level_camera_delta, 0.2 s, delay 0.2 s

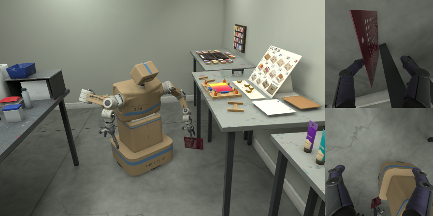R -418 874 1450, -8 99 11, -65 -14 75, 126, tips 0 -87 138, 0 87 138. L 246 1270 2111, 27 96 1, 29 -9 95, 76, tips 0 61 146, 0 -31 147. Base. Camera 1412, -2 40 92, 100 6 0

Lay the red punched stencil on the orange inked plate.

R500500500t500499500i500500500 L499498496500500500493t500500500i500508500 B500500500
